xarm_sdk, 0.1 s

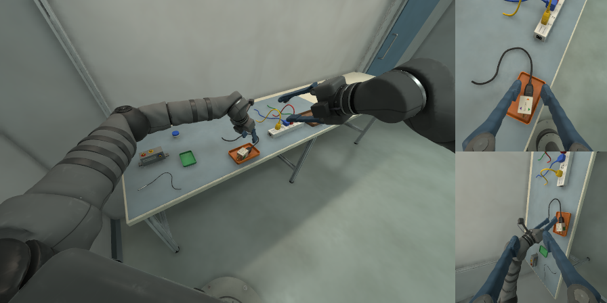R 574 -52 359, 65 56 -51, -17 -55 -82, 54. L 710 69 118, 45 -23 -86, -46 -89 0, 45. Camera 100 21 589, 70 19 -69, 26 -97 0
right.set_servo_cartesian([574.2, -52.2, 359.3, -122.2, -15.3, -39.7])
right.set_gripper_position(367)
left.set_servo_cartesian([709.6, 68.6, 118.1, -179.9, -30.3, -27.7])
left.set_gripper_position(312)

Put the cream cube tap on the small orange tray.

right.set_servo_cartesian([574.4, -52.1, 359.2, -122.2, -15.3, -39.7])
left.set_servo_cartesian([706.9, 69.8, 127.4, -180.0, -29.9, -27.7])
